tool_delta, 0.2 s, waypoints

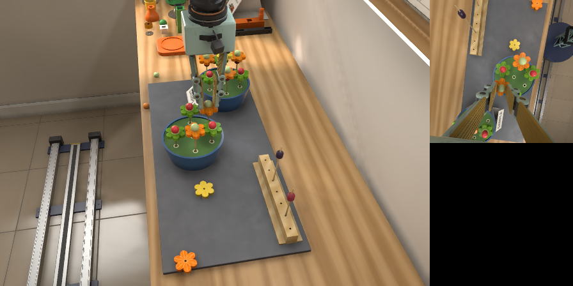R -14 658 826, 0 100 0, -98 0 -17, 29. Camera 1648, 1 71 70, 100 -1 0

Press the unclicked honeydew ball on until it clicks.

R500500484500500500500
